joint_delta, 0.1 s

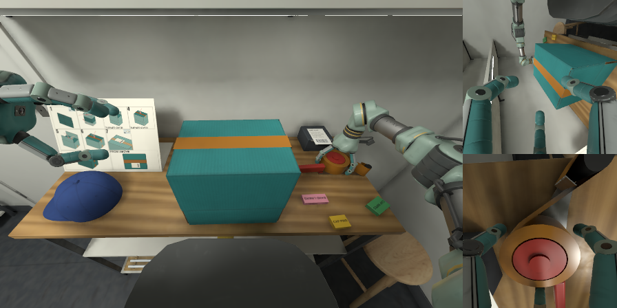R joints 80 44 -86 51 -124 100 8, 599 -446 831, 0 0 -100, -85 53 0, 120, tips 0 -68 147, 59 34 147, -59 34 147. L joints 94 86 -58 128 -56 68 163, 332 211 1209, 23 -88 -42, -58 22 -78, 79, tips 0 48 147, 41 -23 146, -41 -24 147. Torso joints 329. Base. Head 0 45. Camera 107 0 1367, 71 0 -71, 0 -100 0

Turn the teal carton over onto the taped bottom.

R519508494515497519499501t500499500i500500500m500500500 L500500500500500500500501t500500500i500500500m500500500 B500500500 E499500
